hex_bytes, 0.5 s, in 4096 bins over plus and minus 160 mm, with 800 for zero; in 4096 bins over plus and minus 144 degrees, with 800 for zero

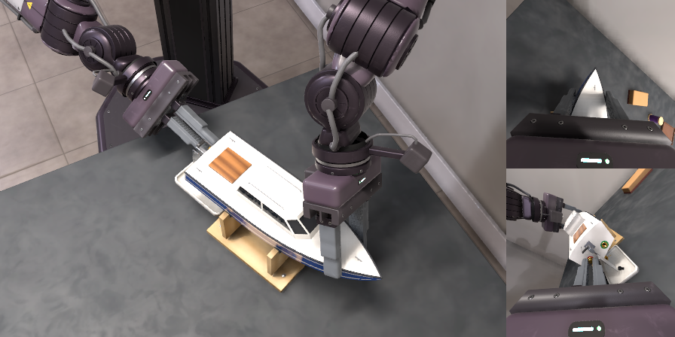R -59 712 493, 72 26 -64, -61 67 -42, 7. L 123 682 306, 10 82 -56, -60 -40 -70, 56. Camera 781, 1 85 53, 100 -1 0

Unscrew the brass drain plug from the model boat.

80A8227FB8038005D5CBB7FF8028008008008008C9
